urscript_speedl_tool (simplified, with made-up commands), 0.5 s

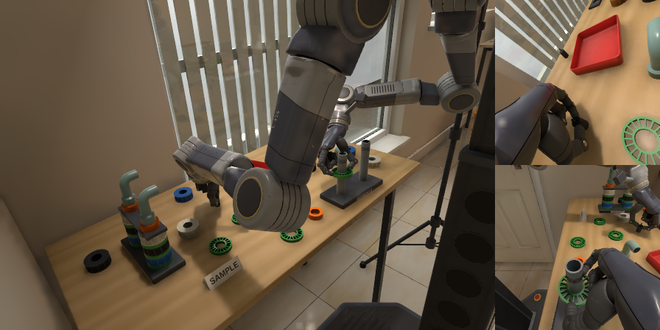R 220 451 767, 26 80 -55, -90 0 -43, 32, tips 17 15 111, 15 79 110, 6 45 63, -10 43 56, -22 42 51. L -140 510 764, 0 100 0, 0 0 -100, 5, tips 18 -32 106, 18 -59 108, 6 -44 63, -10 -41 57, -22 -41 51. Base. Camera 534, -4 46 89, 100 9 0

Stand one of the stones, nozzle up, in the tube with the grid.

right: speedl(in_tool([-0.063, -0.001, 0.084, 0.00, 0.00, 0.00]), a=5)
right: rq_move(175)
right: set_thumb([0.000, -0.011, 0.003])
right: set_index([-0.002, 0.014, 0.003])
right: set_middle([0.000, 0.000, 0.000])
right: set_ring([0.000, 0.000, 0.000])
right: set_little([0.000, 0.000, 0.000])
left: speedl(in_tool([0.118, -0.002, -0.122, 0.00, 0.00, 0.44]), a=5)
left: rq_move(255)
left: set_thumb([0.000, 0.000, 0.000])
left: set_index([0.000, 0.000, 0.000])
left: set_middle([0.000, 0.000, 0.000])
left: set_ring([-0.001, -0.002, -0.001])
left: set_little([0.000, 0.000, 0.000])
set_base([0.000, 0.000, 0.000])
